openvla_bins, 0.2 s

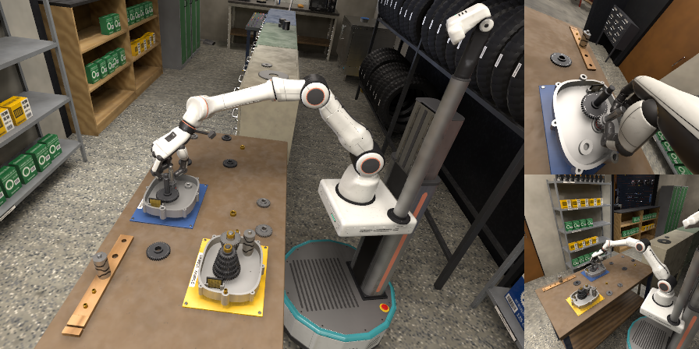R -349 15 1243, -13 83 54, -78 25 -57, 12, tips 24 42 155, 26 87 157, 9 64 89, -15 60 80, -31 59 73. Base. Camera 839, 10 -82 -57

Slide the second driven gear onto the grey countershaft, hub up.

130 113 117 128 128 128 42 127 123 128 126 134 127 128 128 134 128 126 135 128 126 131 128 128 128
